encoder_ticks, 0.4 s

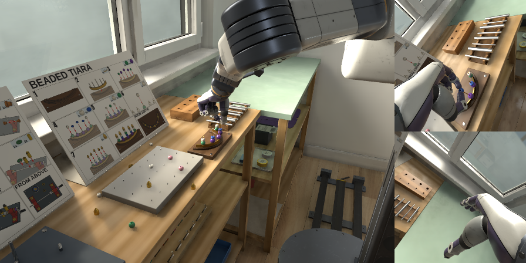R joints 118 77 -92 134 -99 84 -123, 431 -281 356, 0 0 -100, 100 0 0, 96, tips 15 -12 123, 21 106 124, 4 106 125, -13 107 122, -28 104 102. L joints 87 63 -116 124 49 -34 45, 444 176 86, -5 -7 -100, -80 60 0, 1, tips 17 -35 106, 19 -57 108, 6 -44 64, -10 -42 58, -22 -41 53. Torso joints 706. Base. Camera 113 969 475, 41 -80 -44, -89 -45 -1
3385,2930,1004,3575,920,2999,651,96,15,-12,123,21,106,124,4,106,125,-13,107,122,-28,104,102,3040,2770,725,3462,2601,1659,2560,1,17,-35,106,19,-57,108,6,-44,64,-10,-42,58,-22,-41,53,706,0,0,2048

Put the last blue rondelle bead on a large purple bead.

3385,2930,1004,3575,920,2998,651,96,15,-12,123,21,106,124,4,106,125,-13,107,122,-28,104,102,3033,2767,727,3459,2592,1660,2568,0,18,-38,105,19,-54,106,6,-44,65,-11,-42,57,-21,-41,53,706,0,0,2048
